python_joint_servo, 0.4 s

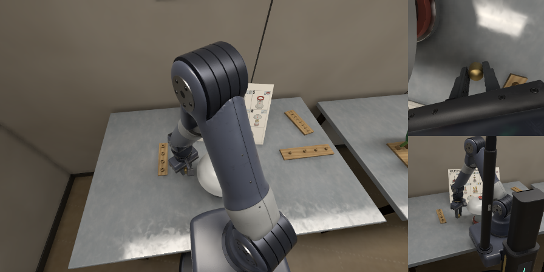R joints -31 40 110 0 30 -2, 364 182 54, 0 0 -100, -54 84 0, 26. Torso joints 512. Base. Head -7 53. Camera 15 146 750, 60 -7 -80, -12 -99 0
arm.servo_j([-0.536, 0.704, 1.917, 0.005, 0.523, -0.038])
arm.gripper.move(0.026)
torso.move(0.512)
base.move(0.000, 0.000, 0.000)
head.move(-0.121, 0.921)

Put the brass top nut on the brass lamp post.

arm.servo_j([-0.445, 0.505, 1.859, 0.005, 0.781, -0.384])
arm.gripper.move(0.000)
